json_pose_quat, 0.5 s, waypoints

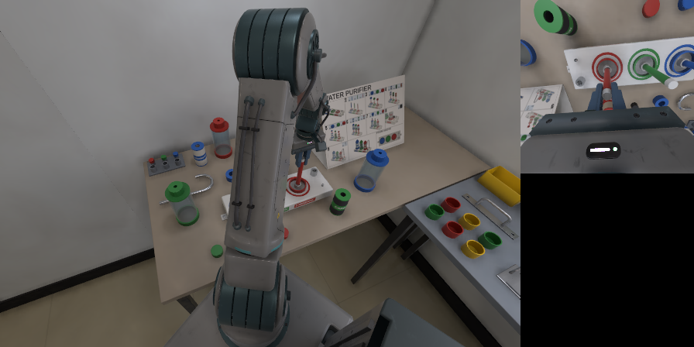R 207 -442 1021, -1 0 -100, 50 87 0, 15. Base. Head -52 49. Camera -29 88 1610, 40 -52 -75, -79 -61 0
{"arm": {"position": [0.207, -0.442, 1.021], "rotation": [0.003, -0.259, -0.966, 0.000], "gripper": 0.015}, "base": [0.000, 0.000, 0.000], "head": [-0.910, 0.855]}

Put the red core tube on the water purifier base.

{"arm": {"position": [0.207, -0.442, 1.003], "gripper": 0.000}, "head": [-0.908, 0.855]}
